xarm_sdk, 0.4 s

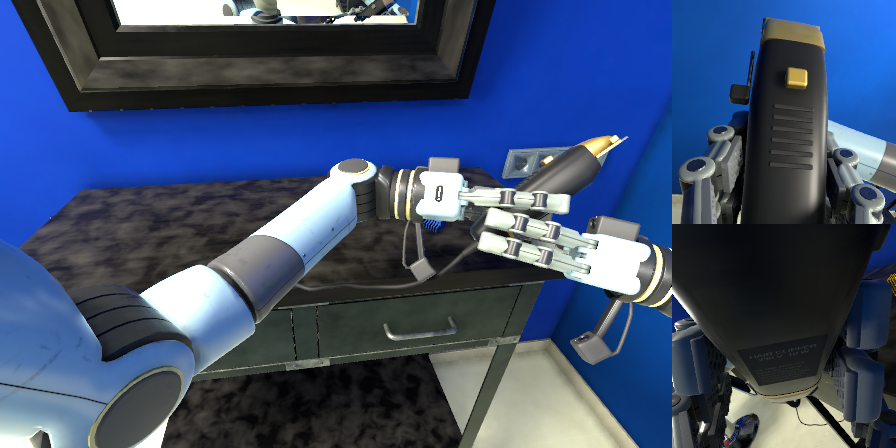R 515 116 139, -23 97 6, 79 22 -57, 75. L 555 62 173, 33 -94 7, -79 -23 57, 43. Camera 143 54 362, 67 51 -54, 60 -80 0
right.set_servo_cartesian([515.2, 116.1, 138.5, -84.2, -54.9, 8.6])
right.set_gripper_position(613)
left.set_servo_cartesian([554.8, 62.3, 173.1, 83.1, -55.2, 24.8])
left.set_gripper_position(350)

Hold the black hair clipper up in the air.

right.set_servo_cartesian([515.6, 116.2, 139.1, -84.2, -54.9, 8.6])
right.set_gripper_position(173)
left.set_servo_cartesian([554.7, 62.0, 174.1, 82.8, -55.3, 25.0])
left.set_gripper_position(285)
